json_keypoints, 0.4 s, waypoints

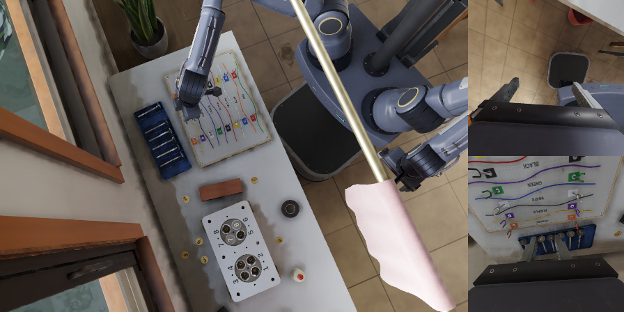R 587 -286 117, 23 -8 -97, 35 94 0, 35. L 232 289 214, 0 0 -100, 0 -100 0, 110. Base. Camera 704 118 1365, -12 -14 -98, -77 63 0
{"right": {"points": [560.2, -275.6, 233.6, 577.6, -311.6, 117.0, 596.9, -259.6, 117.1]}, "left": {"points": [232.7, 288.9, 334.1, 232.4, 223.9, 214.1, 232.4, 353.9, 214.0]}, "base": [0.0, 0.0, 0.000]}

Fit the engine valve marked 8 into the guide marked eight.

{"right": {"points": [559.8, -275.6, 233.7, 577.4, -311.6, 117.2, 596.7, -259.6, 117.3]}, "left": {"points": [232.1, 289.2, 334.0, 232.0, 224.2, 214.1, 232.0, 354.2, 214.0]}, "base": [23.8, -6.9, 0.116]}
